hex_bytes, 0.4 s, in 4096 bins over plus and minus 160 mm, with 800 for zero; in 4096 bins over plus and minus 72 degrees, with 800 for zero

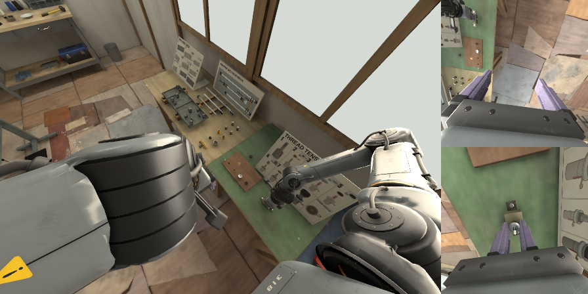R 261 826 141, 0 100 0, 80 0 60, 23. L -70 388 79, 0 100 0, -80 0 -60, 94. Base. Camera 878, 0 86 51, 100 0 0

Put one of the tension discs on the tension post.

8008008008008008009D8800800800800800800000800800800
